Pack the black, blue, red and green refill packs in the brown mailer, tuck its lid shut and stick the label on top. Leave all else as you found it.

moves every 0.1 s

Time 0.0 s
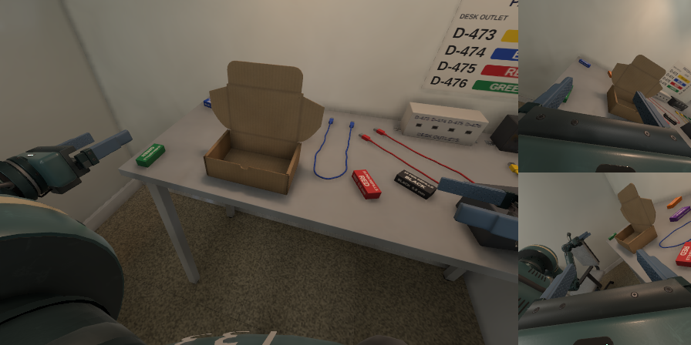C542 R562557301414507550549538579110e594606221 L426561344539507592590474464110e426616250

L500500500500500500460
L499503504498500502460
L498509511494500504460
L496515519491501507460
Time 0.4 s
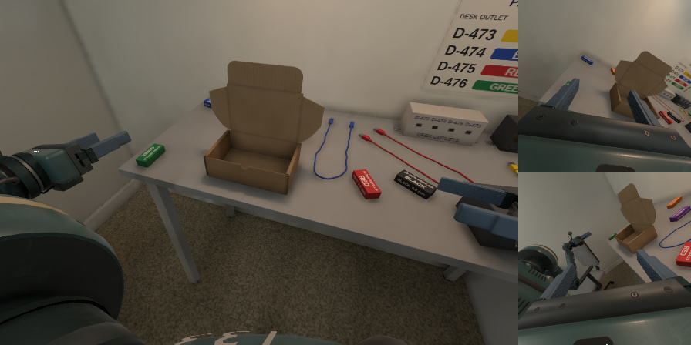C542 R562557301414507550549538579110e594606221 L426562346538511592590475465088e423615251

L495520524488501509466
L495523526486501511500
L495523527486501511500
L494523527486500511500
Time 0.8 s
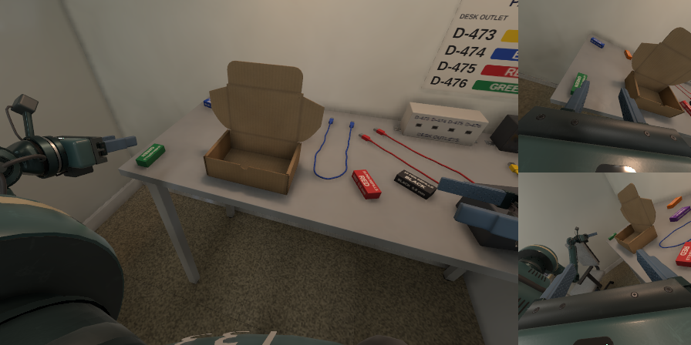C542 R562557301414507550549538579110e594606221 L423573359536537586593484468054e410609259

L493523527486500511500
L493523527485501512500
L494522527485501511500
L494521526486501511500
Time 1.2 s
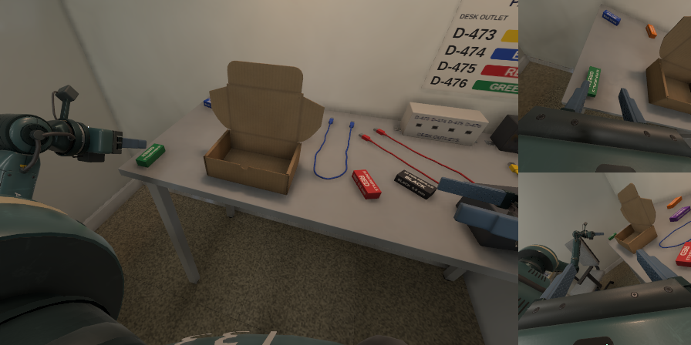C542 R562557301414507550549538579110e594606221 L421582371528560575595493470054e399599270

L494520524487501510500
L494517520489500509500
L496513515492500507500
L498507509495500504500
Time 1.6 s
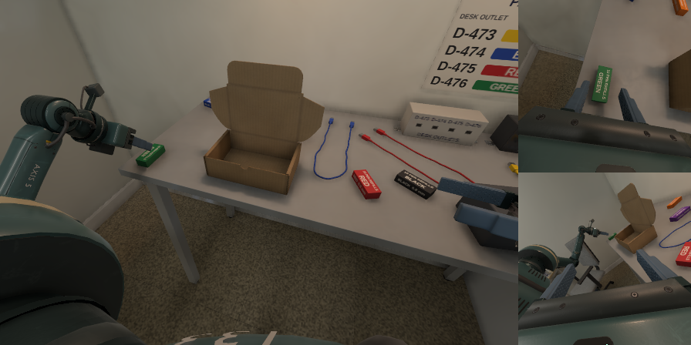C542 R562557301414507550549538579110e594606221 L419588379521573565595499470054e393590280

L499503503
hold
hold
L500501502
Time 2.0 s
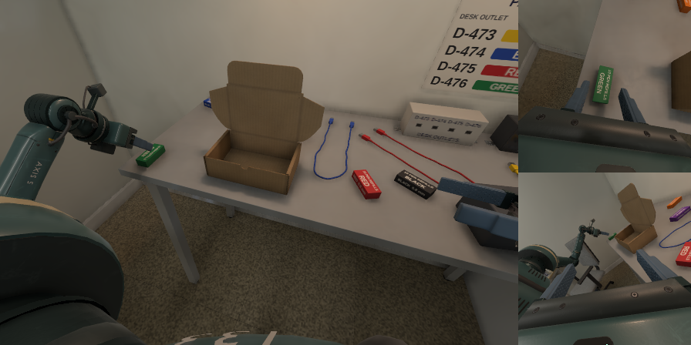C542 R562557301414507550549538579110e594606221 L418589379520574564595500470054e393589281

L503509509
L506517516
L508523521
L508524522
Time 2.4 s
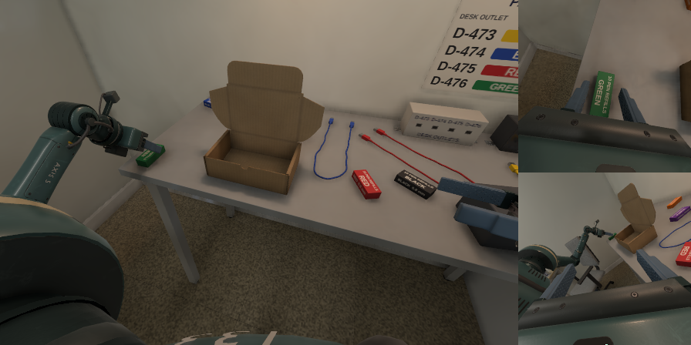C542 R562557301414507550549538579110e594606221 L421597387520575564595500470054e394589284

L506520518
L504514513
L502508507
hold
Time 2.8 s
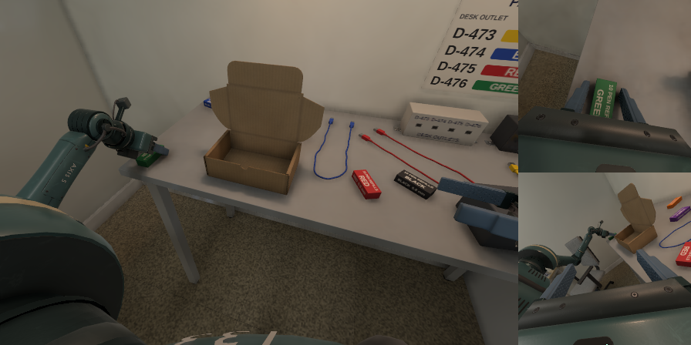C542 R562557301414507550549538579110e594606222 L422602392520574564595500470054e396589287

hold
L501501500500501500477
hold
hold
hold
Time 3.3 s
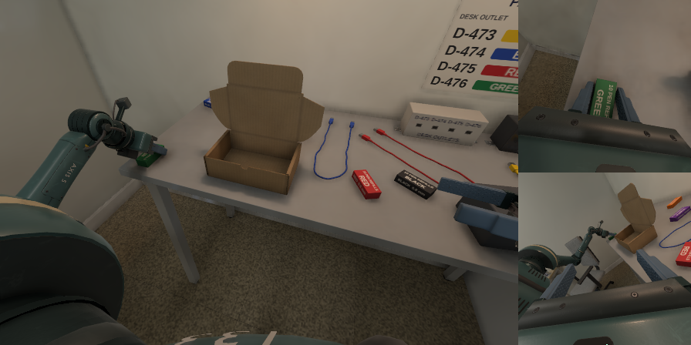C542 R562557301414507550549538579110e594606221 L422602391520574564595501470036e396589287

hold
L500501500
hold
L500501500500500499496
hold
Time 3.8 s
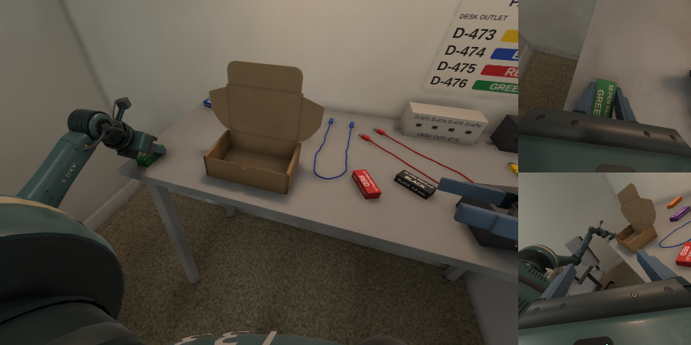C542 R562557301414507550549538579110e594606221 L422602391520574564595500469033e396589287

hold
L500501500500499500500
hold
hold
